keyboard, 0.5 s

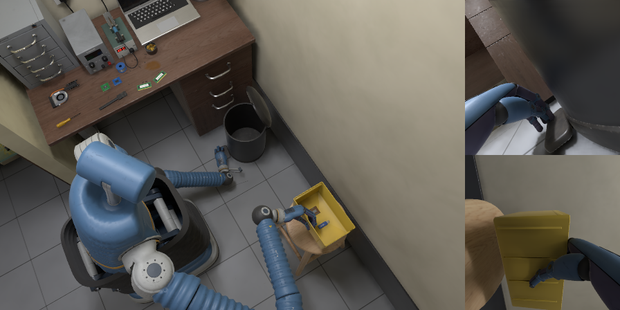R 233 1559 273, 64 64 -43, 72 -29 63, 0, tips 13 31 145, 16 45 142, 6 47 141, -11 49 138. L -199 2132 856, -6 74 67, 33 65 -68, 0, tips 15 -51 141, 24 -47 142, 5 -52 143, -11 -42 137. Camera 2155, -6 93 36, 100 6 0

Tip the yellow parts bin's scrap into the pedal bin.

R> a30 r27 w59 i4 q10 j6 thumb -1 0 0
